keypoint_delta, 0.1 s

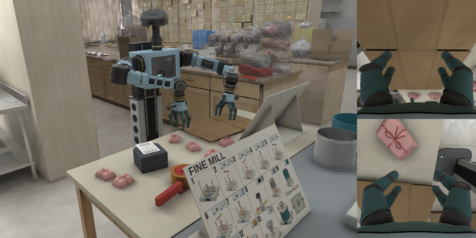R -9 535 1464, 0 100 1, -70 -1 71, 69, tips 19 -43 131, 19 43 131, -19 43 131, -19 -43 132. L 258 536 1593, -18 97 -14, 62 0 -79, 97, tips 19 56 131, 19 -57 131, -19 -57 131, -19 57 131. Base. Camera 1396, -1 33 95, 100 3 0

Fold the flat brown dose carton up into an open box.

R500502500502500496496500502t500499500r500500500 L534500552498503526528503498t500490500i500512500m500512500r500488500 B500500500
